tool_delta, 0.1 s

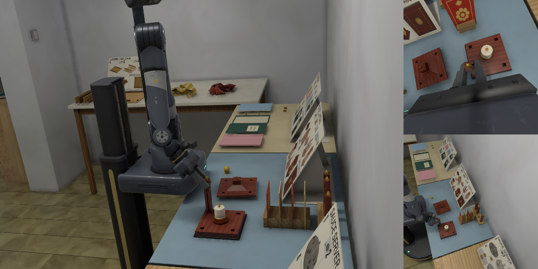R -47 640 1285, 62 77 -16, -25 0 -97, 19. Base. Camera 777, -3 34 94, 100 10 0

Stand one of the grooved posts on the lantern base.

R500500500500500500516 B500500500
